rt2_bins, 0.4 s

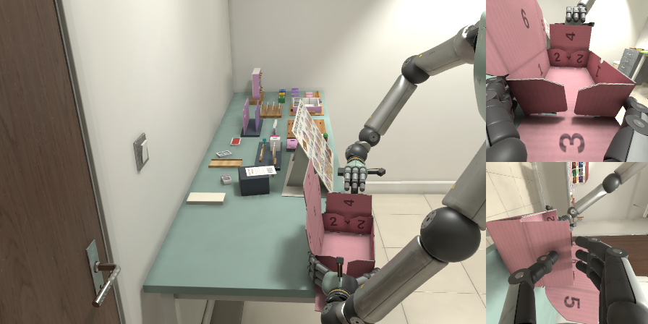R 423 -139 145, 0 99 -15, 1 15 99, 26, tips 0 -23 146, 23 22 146, 0 21 147, -23 21 147. L 446 96 38, -1 -100 -7, -100 1 -3, 126, tips 0 94 132, 23 -88 137, 0 -85 139, -23 -87 138. Base. Camera 429 1162 814, 24 -89 -40, -97 -24 -5

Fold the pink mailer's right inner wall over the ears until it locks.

0 129 132 118 139 126 128 202 128 128 128 128 128 128 128 128 128 128 128 128 128 128 128 128 128 128 0 128 133 126 128 128 129 128 127 127 128 126 127 128 128 128
